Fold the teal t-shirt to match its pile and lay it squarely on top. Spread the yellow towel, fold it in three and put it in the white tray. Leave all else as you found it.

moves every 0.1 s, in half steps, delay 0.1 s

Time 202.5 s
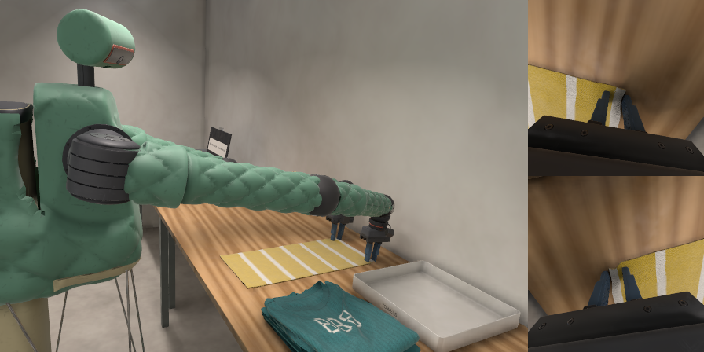C513 R609660599489599495411488457019e538570505 L585660647490599495589512544019e464586637

R489498493500500500495 L491500495500500500495
R489498493 L491500495
R491500493500500500496 L494500497500500500496
R493500493 L494500497
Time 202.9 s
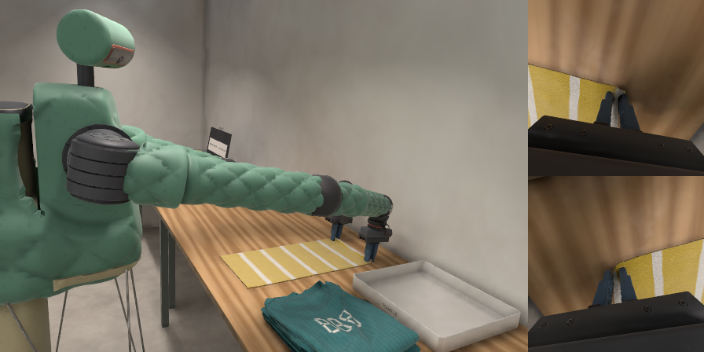C513 R608660598489599495411488457011e539569503 L584660646489599495589512544010e463587638

R493502493500500500495 L494500497500500500495
R491500493500500500495 L494500497500500500495
L494502497
R493502495
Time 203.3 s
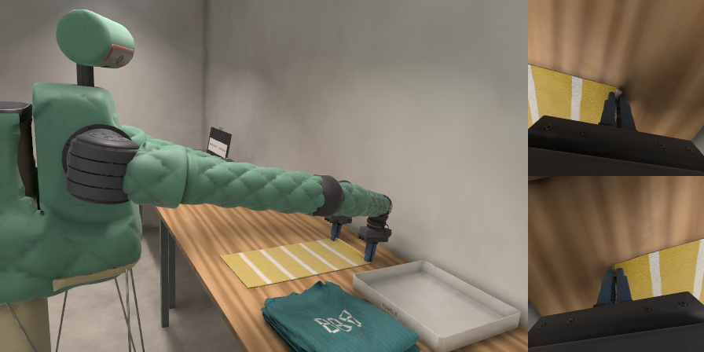C513 R607660597489599494411488457005e540569501 L583660646489599495589512544005e463587638

hold
R496502497500500500490 L496500497
hold
hold
